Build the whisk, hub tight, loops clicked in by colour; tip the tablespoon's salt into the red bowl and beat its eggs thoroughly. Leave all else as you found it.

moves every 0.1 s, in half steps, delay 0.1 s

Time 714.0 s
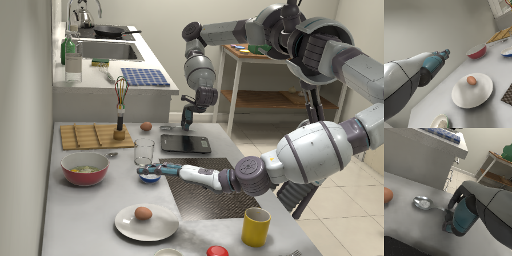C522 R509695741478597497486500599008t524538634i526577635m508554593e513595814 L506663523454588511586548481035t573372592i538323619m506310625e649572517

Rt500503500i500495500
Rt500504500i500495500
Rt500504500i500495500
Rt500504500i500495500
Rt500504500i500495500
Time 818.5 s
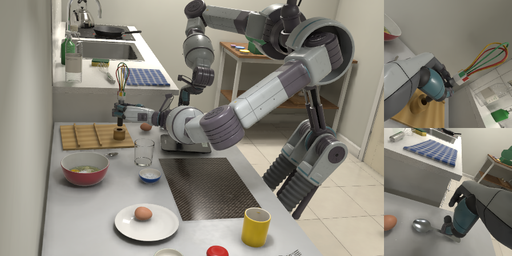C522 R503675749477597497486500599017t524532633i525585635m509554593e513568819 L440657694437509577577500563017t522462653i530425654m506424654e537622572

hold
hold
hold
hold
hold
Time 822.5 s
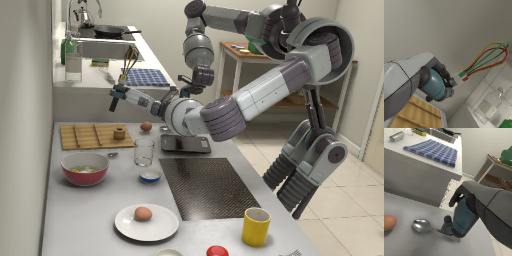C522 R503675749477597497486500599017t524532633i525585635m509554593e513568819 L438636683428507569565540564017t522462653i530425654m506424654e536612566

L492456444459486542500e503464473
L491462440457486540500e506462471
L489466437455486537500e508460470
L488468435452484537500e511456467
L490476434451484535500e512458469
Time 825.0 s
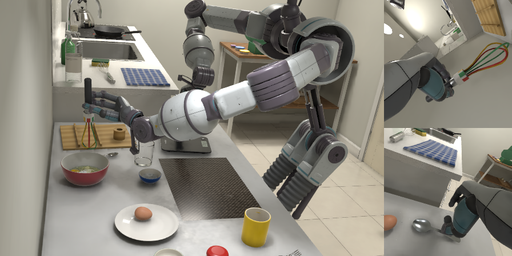C522 R503675749477597497486500599017t524532633i525585635m509554593e513568819 L425626605401489499499514401017t522462653i530425654m506424654e563572531

L498534487486494500500e495504503
L499534491491496501500e493508505
L499522496e497508502
L499508498499500498500
hold
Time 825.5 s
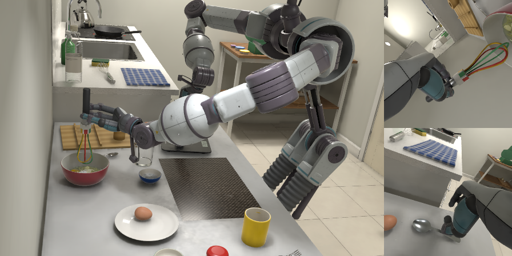C522 R503675749477597497486500599017t524532633i525585635m509554593e513568819 L424634601401489496504501400017t522462653i530425654m506424654e562574531

hold
Lt501475491i499515495m500509496
hold
hold
hold
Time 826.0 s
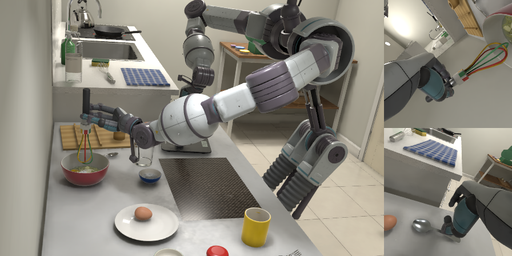C522 R503675749477597497486500599017t524532633i525585635m509554593e513568819 L424634601401489496504501400017t522462653i530424654m506424654e562573531

hold
hold
hold
hold
hold
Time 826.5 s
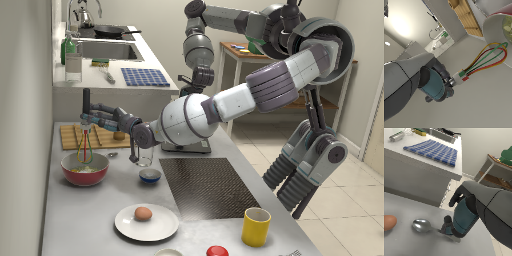C522 R503675749477597497486500599017t524532633i525585635m509554593e513568819 L424634601401489496504501400017t522462653i530424654m506424654e562573531

hold
hold
hold
hold
hold
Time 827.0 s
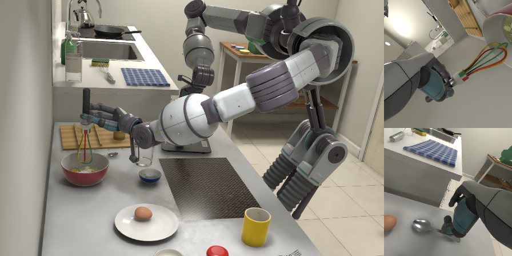C522 R503675749477597497486500599017t524532633i525585635m509554593e513568819 L424634601401489496504501400017t522462653i530424654m506424654e562573531

hold
hold
hold
hold
hold
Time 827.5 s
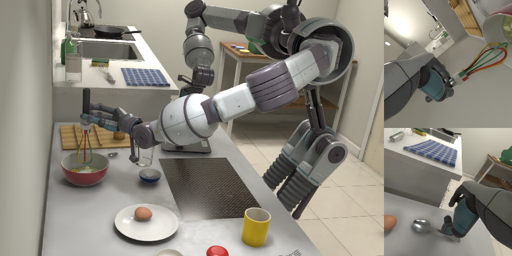C522 R503675749477597497486500599017t524532633i525585635m509554593e513568819 L424634601401489496504501400017t522462653i530424654m506424654e562573531

hold
hold
hold
hold
hold
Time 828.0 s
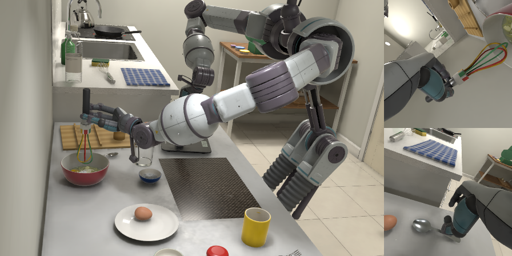C522 R503675749477597497486500599017t524532633i525585635m509554593e513568819 L424634601401489496504501400017t522462653i530424654m506424654e562573531

hold
hold
hold
L505512497
L508524494
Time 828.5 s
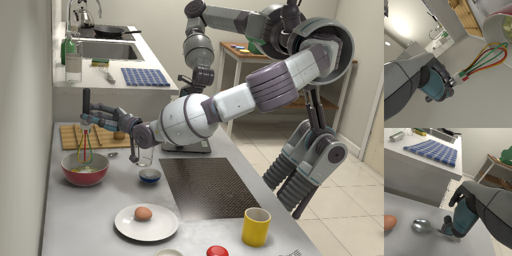C522 R503675749477597497486500599017t524532633i525585635m509554593e513568819 L424634601401489496504501400017t522462653i530424654m506424654e562573531

L510534497
L506534505
L494532512
L479526512
L476518490e479506515
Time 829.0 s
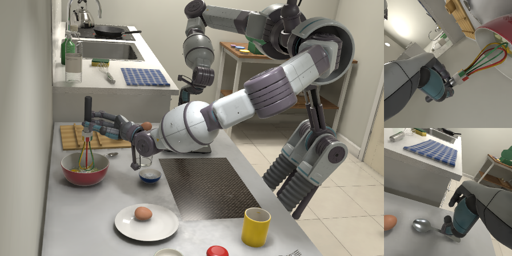C522 R503675749477597497486500599017t524532633i525585635m509554593e513568819 L425642601401489496504501400017t522462653i530424654m506424654e561578532

L485514469e492498506
L518516463e515496490
L545518477e535500477
L549518517e526508484
L526518550e503516500
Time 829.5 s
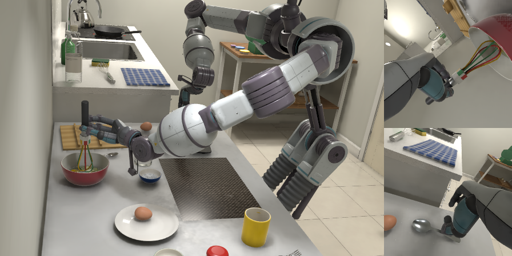C522 R503675749477597497486500599017t524532633i525585635m509554593e513568819 L426644597401489496504501400017t522461653i529423655m506424654e561578532

L477520553e469516522
L440520526e450512533
L443520475e465502523
L474520433t508477493m501512495e496494501
L530516432e534490476
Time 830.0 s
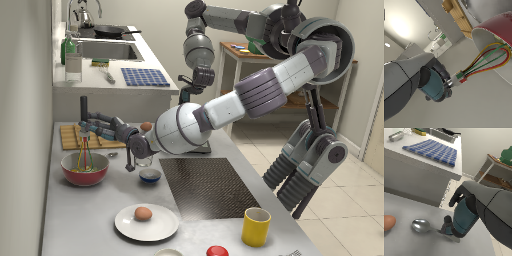C522 R503675750478597497486500599017t524532633i525585635m509554593e513569819 L420645604401488496504501400017t516461652i530425654m505422655e555580536

L572516466e563508460
L567516526t504475492m500507497e555528470
L530516567e515534497
L473516566e467522523
L432516529e447510536
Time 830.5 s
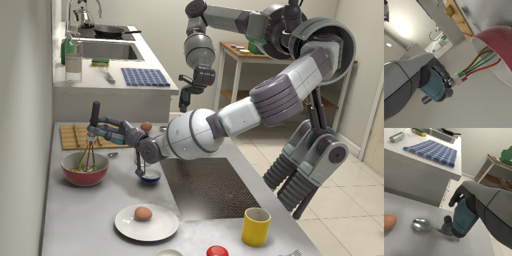C522 R503674749477597497486500599017t524532633i525585635m509554593e513568819 L430645601401488496504502400016t518461652i529424655m505424653e565583531

L436516472t509476492m501509496e463498524
L473514428e497488500
L532512431e536488474
L573512468e555492463
L566510527e540504476
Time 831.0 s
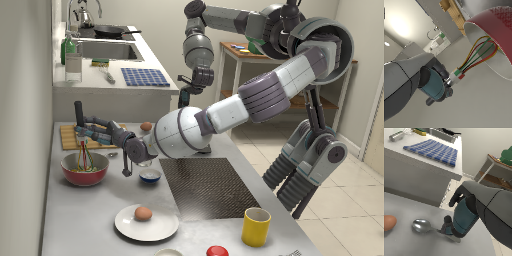C522 R503675749478597497486500599017t524532633i525585635m509554593e513568819 L422646596401489496504501400015t521460652i530424655m506425653e560582533

L529510568e503516500
L471508565e464516526
L432512529e445510537
L439512473e463498524
L474512433e497490500
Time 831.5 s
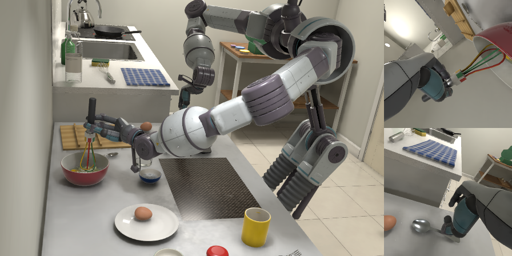C522 R503675749477597497486500599017t524532633i525585635m509554593e513568819 L423645606401488496504501400007t520455651i530429653m506426652e559584535

L530498432t501490497i500509497m500502501e536484474
L571498469e555490463
L564498528t501489497i499510497m500502501e538502478
L526502570t502488496i499511496m500503500e501514502
L478500565i499512496e472514520
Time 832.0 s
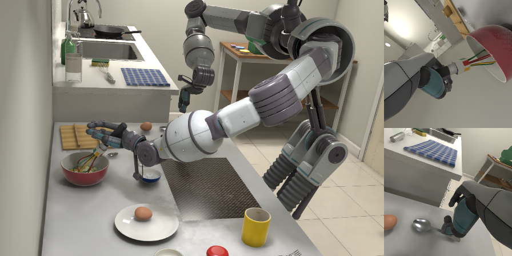C522 R503675749477597497486500599017t524532633i525585635m509554593e513568819 L430647597401489496504501400000t522446649i530433653m506433651e566582530

L472506530t502487495i500513495m500503499e473508517
L485502503t501492497i500509497m500501500
Lt501499500i500504499m500498501
Lt500507502i500499501m500496502
Lt499508502i500498501m500496502
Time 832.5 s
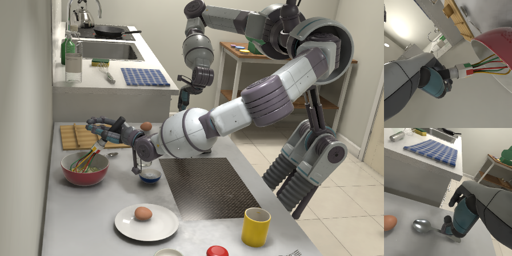C522 R502675749477597497486500599017t524532633i525585635m509554593e513568819 L427647605401489496504501400000t522446650i530433653m506435652e561584533

Lt499506502i500498501m500500502
Lt500502502i500502501m500502501
Lm500504501
Lt500498501i500504500
Lt500501500i500501500m499500500
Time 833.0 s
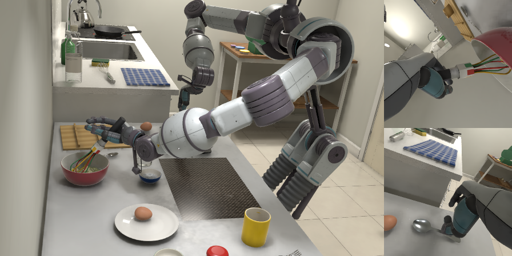C522 R503675749477597497486500599017t524532633i525585635m509554593e513568819 L427647605401489496504501400000t521453653i530433655m506434654e561584533

Lt501491497i499507497m500502498
Lt502482493i499512495m500505497
Lt503475490i499517492m501508496
Lt503482494i499513495m500505498
Lt502492497i499507497m500501500
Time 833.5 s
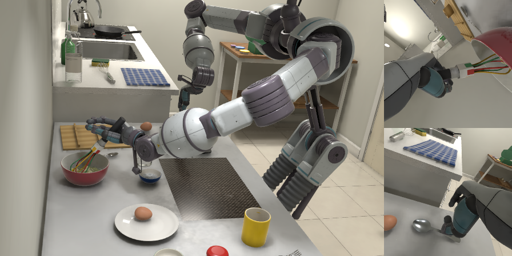C522 R503675749477597497486500599017t524532633i525585635m509554593e513568819 L427647605401489496504501400000t521448651i531437654m506438652e561584533

Lt501500499i499502499m500498501
Lt500503500i500501500m500498501
Li500500501m500498501
Li500501500
Lt501497499i500502499
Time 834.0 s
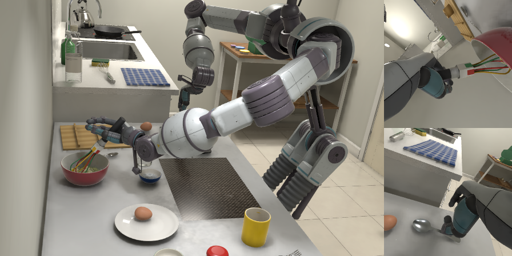C522 R503675749477597497486500599017t524532633i525585635m509554593e513568819 L427647605401489496504501400000t520451652i530436655m506437653e561584533

Lt502488496i499508496m500503498
Lt503482494i499512495m500505498
Lt502490497i500506497m500503499
Lt501499500i500501500m500499501
Lt500503501i500499500m500498501
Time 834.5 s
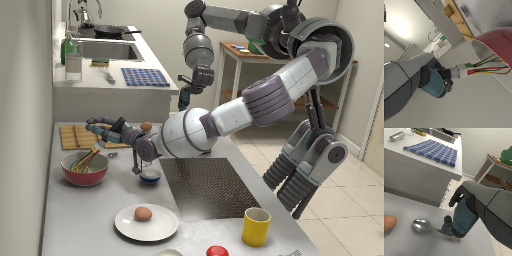C522 R503675749477597497486500599017t524532633i525585635m509554593e513568819 L427647605401489496504501400000t520448651i531437654m506438653e561584533

hold
hold
Lt501499499i500502499
Lt502489496i499508497m501503498
Lt503480492i499514495m501506497
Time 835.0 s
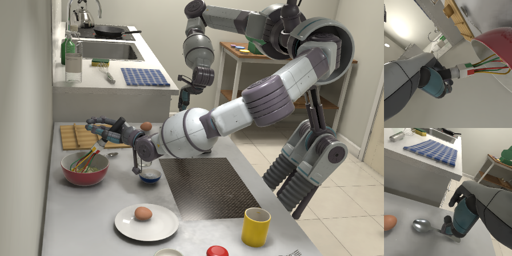C522 R503675749477597497486500599017t524532633i525585635m509554593e513568819 L427647605401489496504501400000t520451652i531436654m506436654e561584533

Lt503484494i499511496
Lt502493497i499506498m500502499
Lt501500500i499500500m500499501
Lt500504501i499498501m500498501
hold
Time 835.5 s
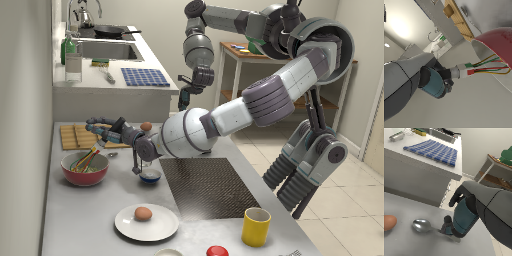C522 R503675749477597497486500599017t524532633i525585635m509554593e513568819 L427647605401489496504501400000t520449651i531437654m506438653e561584533

Li500499500
Lt501499499i500501499
Lt502488496i499508496m500504498
Lt503479492i499514494m500507497
hold
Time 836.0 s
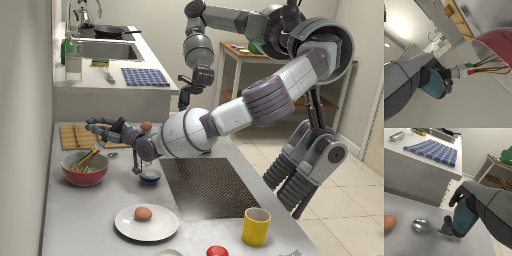C522 R503675749477597497486500599017t524532633i525585635m509554593e513568819 L427647605401489496504501400000t520450651i531437654m506437654e561584533

Lt502489496i499507497m500503498
Lt501498499i498502499m500500499
Lt500505501i499497501m500498501
Lm500498501
hold
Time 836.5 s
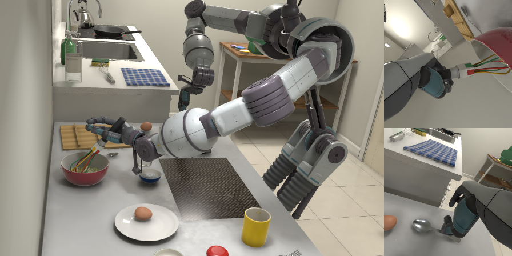C522 R503675749477597497486500599017t524532633i525585635m509554593e513568819 L427647605401489496504501400000t520449651i531436654m506437653e561584533

Lt501499500i500501500m500500499
Lt502489496i499508497m500504498
Lt503479492i498514494m501507497
Li498513494
Lt502489497i499508497m500502499
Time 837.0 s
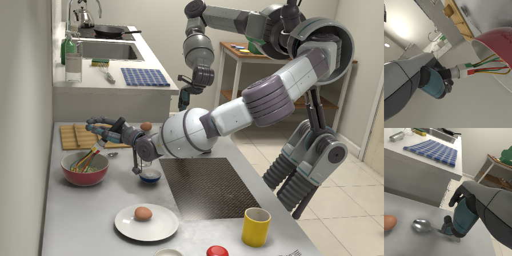C522 R503675749477597497486500599017t524532633i525585635m509554593e513568819 L427647605401489496504501400000t520448650i532438654m506438653e561584533

Lt501498499i499503499m499500500
Lt500505501i499498501m499497501
Lm500498501
Li500499500
Lt501496499i500503499m501501500
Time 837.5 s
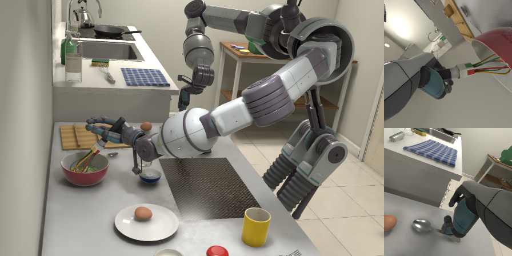C522 R503675749477597497486500599017t524532633i525585635m509554593e513568819 L427647605401489496504501400000t520451651i531436655m505436654e561584533

Lt502486496i499509496m501505498
Lt503478491i499515493m501507496
Lt502484494i499511495m500505497
Lt502492497i499505498m500502499
Lt501500500i498500500m500499500
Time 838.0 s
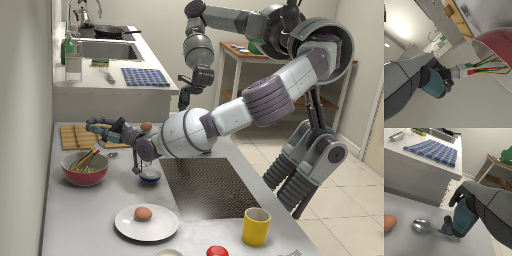C522 R503675749477597497486500599017t524532633i525585635m509554593e513568819 L427647605401489496504501400000t520447650i533439653m506438653e561584533

Lt500505501i499497501m500498501
hold
hold
Lt501499500i500501500m500501500
Lt502488497i499508497m500504498
